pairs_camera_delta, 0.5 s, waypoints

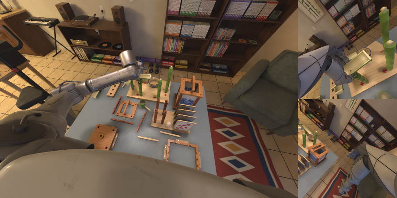R 515 -98 288, 0 57 82, 4 -82 57, 104, tips 9 -10 133, 25 112 135, 6 113 135, -11 113 131. L -68 -170 739, 0 57 82, -20 80 -56, 34, tips 14 -23 134, 25 -73 135, 7 -74 135, -11 -76 131. Base. Head 12 55. Camera 771, 0 -57 -82

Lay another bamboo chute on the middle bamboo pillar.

R: position x=+0 y=+0 z=+0 rotation rx=+0.0 ry=+0.0 rz=+0.0 thumb thumb_x=+0 thumb_y=+0 thumb_z=+0 index index_x=+0 index_y=+0 index_z=+0 middle middle_x=+0 middle_y=+0 middle_z=+0 ring ring_x=+0 ring_y=+0 ring_z=+0 | L: position x=-1 y=+4 z=+3 grip=-15 thumb thumb_x=+1 thumb_y=-23 thumb_z=-5 index index_x=-1 index_y=+11 index_z=-3 middle middle_x=+0 middle_y=+7 middle_z=-2 ring ring_x=+0 ring_y=+3 ring_z=+0 | base forward=+0 left=+0 turn_left=+0.0 | head pan=+0.1 tilt=+0.0
